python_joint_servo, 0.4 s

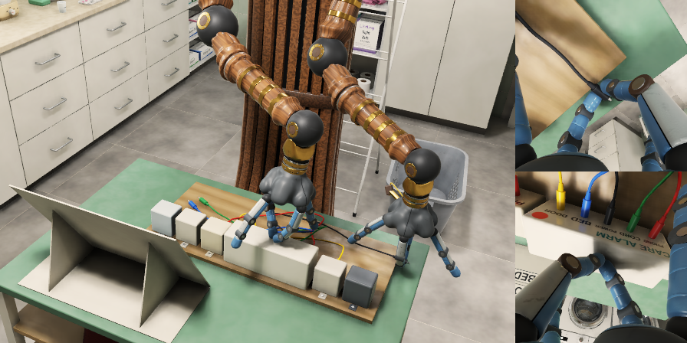R joints -16 41 -49 50 18 -81 3, 687 140 974, 16 -13 -98, 63 77 0, 0, tips 0 -6 179, 126 0 173, 0 8 178, -115 0 177. L joints -34 29 90 77 -30 -78 -59, 557 450 878, 0 2 -100, -99 17 0, 6, tips 0 12 177, 136 0 166, -1 -13 178, -134 0 167. Torso joints 694. Camera 1743 361 1854, -81 -21 -55, -28 96 5
right.servo_j([-0.277, 0.717, -0.854, 0.864, 0.316, -1.417, 0.044])
right.gripper.move(0.000)
right.move_thumb(0.000, -0.006, 0.179)
right.move_index(0.126, 0.000, 0.173)
right.move_middle(0.000, 0.008, 0.178)
right.move_ring(-0.115, 0.000, 0.177)
left.servo_j([-0.591, 0.498, 1.564, 1.338, -0.520, -1.354, -1.025])
left.gripper.move(0.006)
left.move_thumb(0.000, 0.012, 0.177)
left.move_index(0.136, 0.000, 0.166)
left.move_middle(-0.001, -0.013, 0.178)
left.move_ring(-0.134, 0.000, 0.167)
torso.move(0.694)

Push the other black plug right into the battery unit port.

right.servo_j([-0.285, 0.716, -0.854, 0.836, 0.316, -1.386, 0.044])
right.move_thumb(0.000, 0.000, 0.175)
right.move_index(0.129, 0.000, 0.171)
right.move_middle(0.000, -0.001, 0.173)
left.servo_j([-0.671, 0.500, 1.569, 1.472, -0.526, -1.443, -1.079])
left.gripper.move(0.000)
left.move_thumb(0.000, -0.013, 0.159)
left.move_index(0.123, 0.000, 0.174)
left.move_middle(0.000, 0.023, 0.148)
left.move_ring(-0.130, 0.000, 0.170)
torso.move(0.693)
